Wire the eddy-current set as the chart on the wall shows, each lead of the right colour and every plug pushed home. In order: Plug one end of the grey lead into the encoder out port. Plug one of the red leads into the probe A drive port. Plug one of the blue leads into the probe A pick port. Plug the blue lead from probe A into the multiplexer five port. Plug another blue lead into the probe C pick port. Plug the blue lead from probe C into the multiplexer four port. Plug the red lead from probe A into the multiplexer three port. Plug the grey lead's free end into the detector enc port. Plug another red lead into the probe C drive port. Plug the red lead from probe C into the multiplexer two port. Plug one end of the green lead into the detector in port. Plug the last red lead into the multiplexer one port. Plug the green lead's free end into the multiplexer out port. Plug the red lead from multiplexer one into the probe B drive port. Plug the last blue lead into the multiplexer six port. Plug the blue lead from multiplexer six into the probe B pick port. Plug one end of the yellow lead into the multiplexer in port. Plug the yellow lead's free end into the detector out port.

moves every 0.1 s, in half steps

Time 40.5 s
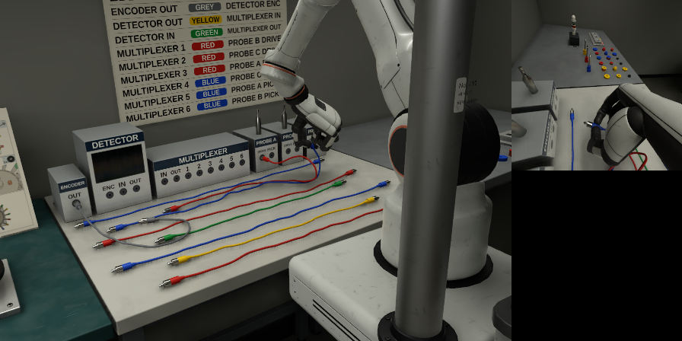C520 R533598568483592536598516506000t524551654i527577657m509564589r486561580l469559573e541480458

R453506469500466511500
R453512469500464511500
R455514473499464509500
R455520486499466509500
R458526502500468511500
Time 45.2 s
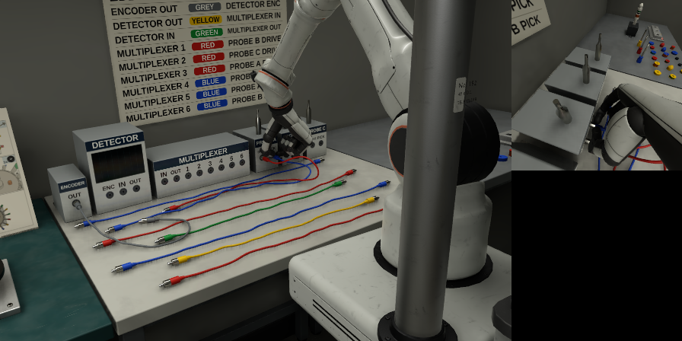C520 R507607577458589521583528549000t522550655i527579658m509564589r486561579l468559572e539485463

R505484491t500497500i500503500
R511468478502496499500t501492500i499511499m500498506r500498505l501498504
R510454461504490498500t501488500i497515498m500497510
R486462443503480497500t501488501m500497511r500498510l501497508
R456478429502470495500t501495500m499500509r500498507l501499505
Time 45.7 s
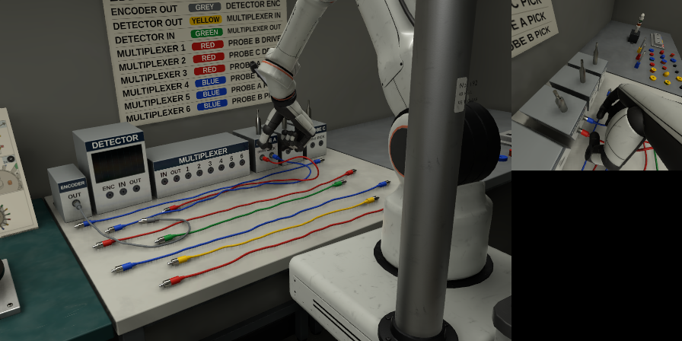C520 R505599567458589518577525558020t523537655i524595656m509561600r486558587l469556579e541477455

R439490423502466495500m499501506r500500505
R438492426502464495500r500500503l501500502
R438496432503464497500m500500502r500500503l501500502
R435498436504464498500l500500502
R431498437504462498500r500499502l500500503
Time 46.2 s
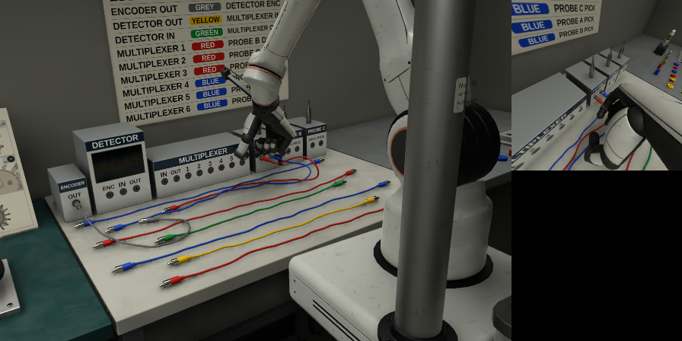C520 R487597548458590507554518582020t524538655i524596656m509562605r486558593l469556582e540470443

R430498440504462498500
R429498442504464500500
R431498446504464500500
R429500447504462500500
R427498448505464502500
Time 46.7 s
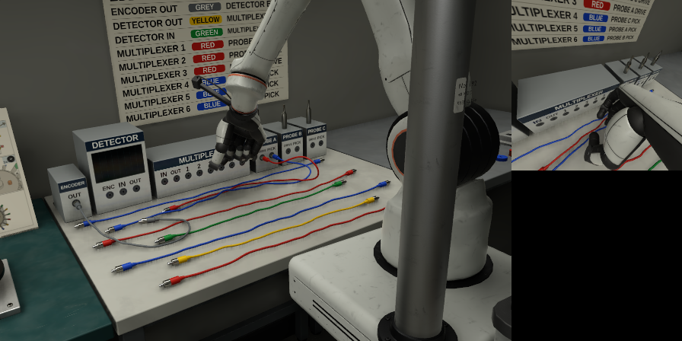C520 R468597532459591497523513596020t524538655i524596656m509562605r486557593l469556584e538469438

R424500446505464502500
R424502446505464502500
R427506448505464502500
R426508446506462504500
R426510446506464504500
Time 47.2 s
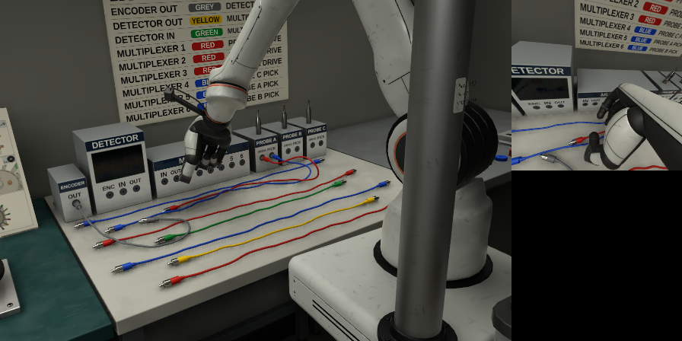C520 R447599517461591489488507599020t524538655i524596656m509562605r486557593l469556584e533469436

R427514443503464503500
R427516441503464503500
R427518443504464505500
R427520443504464505500
R430522444504464505500
